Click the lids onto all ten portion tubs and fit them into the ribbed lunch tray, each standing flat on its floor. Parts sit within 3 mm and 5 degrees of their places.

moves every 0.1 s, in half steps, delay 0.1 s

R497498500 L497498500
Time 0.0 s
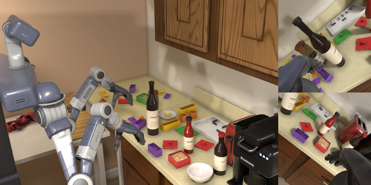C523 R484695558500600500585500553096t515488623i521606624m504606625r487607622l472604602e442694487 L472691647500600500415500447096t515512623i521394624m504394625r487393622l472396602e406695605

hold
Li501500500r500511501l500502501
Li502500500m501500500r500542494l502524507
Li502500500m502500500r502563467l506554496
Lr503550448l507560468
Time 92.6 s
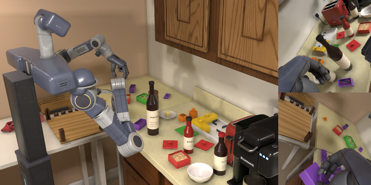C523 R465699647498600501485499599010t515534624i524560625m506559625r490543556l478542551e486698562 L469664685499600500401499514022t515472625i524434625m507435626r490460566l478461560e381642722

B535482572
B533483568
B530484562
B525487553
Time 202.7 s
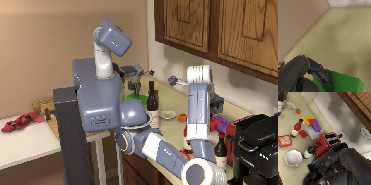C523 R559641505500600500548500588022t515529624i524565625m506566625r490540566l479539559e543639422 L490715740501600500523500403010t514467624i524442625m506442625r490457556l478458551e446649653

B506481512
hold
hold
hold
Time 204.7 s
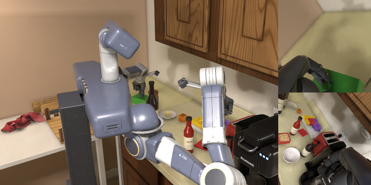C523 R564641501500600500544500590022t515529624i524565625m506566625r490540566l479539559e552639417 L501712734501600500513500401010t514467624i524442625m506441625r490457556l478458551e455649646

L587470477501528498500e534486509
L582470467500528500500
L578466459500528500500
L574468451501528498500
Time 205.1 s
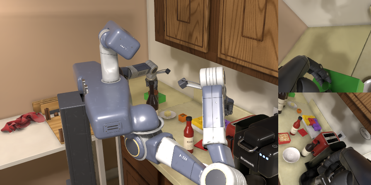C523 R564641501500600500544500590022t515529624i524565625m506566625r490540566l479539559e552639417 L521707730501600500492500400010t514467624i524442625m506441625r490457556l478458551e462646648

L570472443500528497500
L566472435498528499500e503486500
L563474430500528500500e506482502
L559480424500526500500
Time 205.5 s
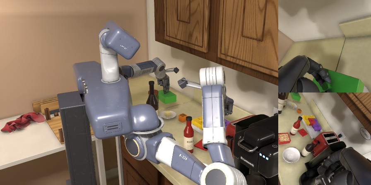C523 R564641501500600500544500590022t515529624i524565625m506566625r490540566l479539559e552639417 L538701719502600500471500404010t514467624i524442625m506441625r490457556l478458551e463644648

L554484421498526499500
L551484418500526497500
L548488416500526500500e509492502
L549490414500526500500e512490501
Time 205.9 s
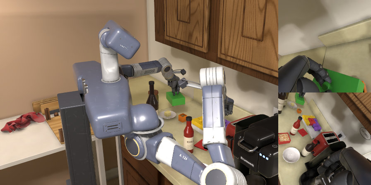C523 R564641501500600500544500590022t515529624i524565625m506566625r490540566l479539559e552639417 L551698702502600500452501412010t514467624i524442625m506441625r490457556l478458551e463643648

L549492414498526499500e514498501
L549496414498526499500e522502502
L548498416500526500500t503489497m500504498e524502501
L547500417500528500500e527504501
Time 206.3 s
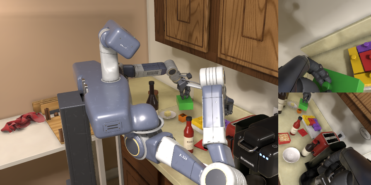C523 R564641501500600500544500590022t515529624i524565625m506566625r490540566l479539559e552639417 L562697683502600499436500424010t514467624i524442625m506441625r490457556l478458551e466642649

L547502420498528499500e530502501
L548504423498530499500
L550506427500530500500
L551508431500530500500
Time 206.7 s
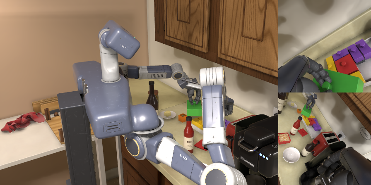C523 R564641501500600500544500590022t515529624i524565625m506566625r490540566l479539559e552639417 L573699666502600498420500440010t515467624i524441625m506441625r490457556l478458551e472643649

L553510435498532499500e545514495
L554510444500534497500e551508494
L554512448501534498500
L553514452500534500500
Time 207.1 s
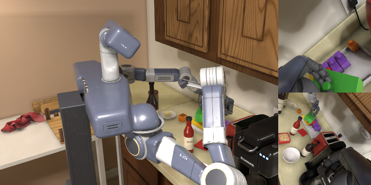C523 R564641501500600500544500590022t515529624i524565625m506566625r490540566l479539559e552639417 L586701652501600498408500461010t515467624i524441625m506441625r490457556l478458551e482646648

L555514456498534499500
L555518462500534497500
L554518466501534498500t500489497
L555520469500534500500
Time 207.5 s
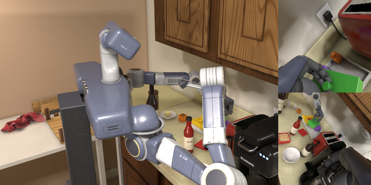C523 R564641501500600500544500590022t515529624i524565625m506566625r490540566l479539559e552639417 L599706643501600497401501486010t515467624i524441625m506441625r490457556l478458551e494651644

L554520474500534500500
L547518479501530498500e560516463
L535516484501524498500e554508466
L524514489500516497500e542510472
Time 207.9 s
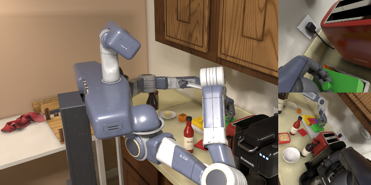C523 R565641501500600500544500590022t515529624i524565625m506566625r490540566l479539559e552639417 L611711637500600497401500512010t514466624i524441625m506441625r490457556l478458551e508656637

L513512493500510497500e530508481
L505504497501506498500
hold
hold
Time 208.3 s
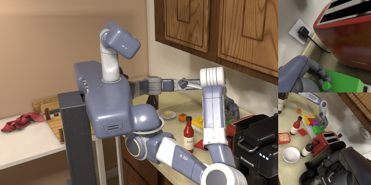C523 R564641501500600500544500590022t515529624i524565625m506566625r490540566l479539559e552639417 L615714635500600497402501521010t514466624i524441625m506441625r490457556l478458551e513657633

hold
hold
hold
L497498500
Lt502489497
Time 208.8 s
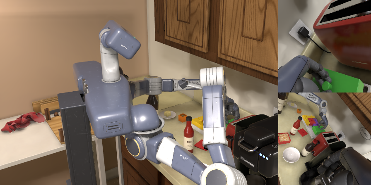C523 R564641501500600500544500590022t515529624i524565625m506566625r490540566l479539559e552639417 L615714636500600497402501521010t514466624i524441625m506441625r490457556l478458551e513657633

hold
hold
hold
L497508495500498500500
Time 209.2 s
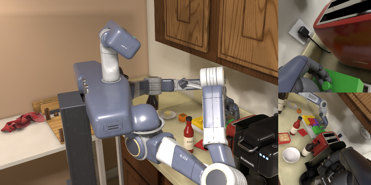C523 R564641501500600500544500590022t515529624i524565625m506566625r490540566l479539559e552639417 L615715636500600497402501521010t514466624i524441625m506441625r490457556l478458551e513657633

L495518493500496500500
L497522495
L496522499
L497524500
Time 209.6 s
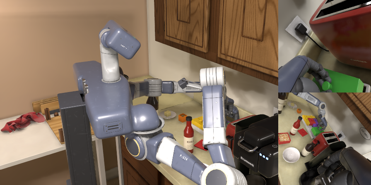C523 R564641501500600500544500590022t515529624i524565625m506566625r490540566l479539559e552639417 L615719635500600497402501519010t514466624i524441625m506441625r490457556l478458551e513659633

L499524502
L499520502
L497516500
L495512496
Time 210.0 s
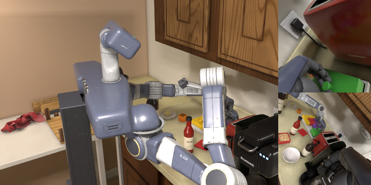C523 R564641501500600500544500590022t515529624i524565625m506566625r490540566l479539559e552639417 L615725636500600497402501519010t514466624i524441625m506441625r490457556l478458551e514662631

L495510491
L495508493
L497506498
L497504498
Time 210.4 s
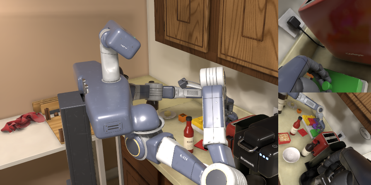C523 R564641501500600500544500590022t515529624i524565625m506566625r490540566l479539559e552639417 L615728635500600497402501519010t514466624i524441625m506441625r490457556l478458551e514664630

L497502498
L497502498
L496504499
L496502499
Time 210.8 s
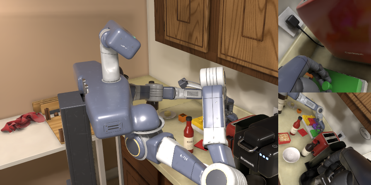C523 R564641501500600500544500590022t515529624i524565625m506566625r490540566l479539559e552639417 L615729635500600497402501519010t514466624i524441625m506441625r490457556l478458551e514665629

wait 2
L496504499t502492498i499505499m500504499
Lt501497499i500502499m500501499
Lt500501500i500499500m500499500
Lt500502500i500498500m500498500
Lt500504500i500497500m500497500
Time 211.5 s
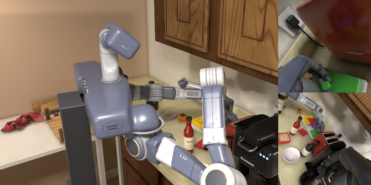C523 R564641501500600500544500590022t515529624i524565625m506566625r490540566l479539559e552639417 L615729635500600497402501519012t514467624i524440625m506439625r490457556l478458551e515665629

Lt500505500i500496500m500496500
Lt500505500i500496500m500496500
Lt500506501i500496500m500496500
L496500499i500496500
L496492499t500505501
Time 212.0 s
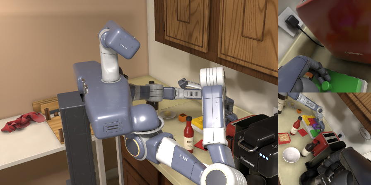C523 R564641501500600500544500590022t515529624i524565625m506566625r490540566l479539559e552639417 L615729635500600497402501519019t514470624i524436625m506435625r490457556l478458551e515665629

L494480501i500500501m500501500
L493468499500502500500t501501500i500501500r500501502l500501501
L490464497500508500500t501498500r500503503l501503503
L478470496500520500500r500502506l501502505e491484511
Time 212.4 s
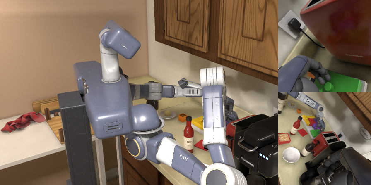C523 R564641501500600500544500590022t515529624i524565625m506566625r490540566l479539559e552639417 L614725635500600497402501521024t514474624i524435625m506435625r490458557l478459552e514663631

L465482493500528500500r500501504l500501503
L461490492500532500500r500500503l500500502
L459494494500534500500r500500502l500499503
L462494493500534500500r500500502
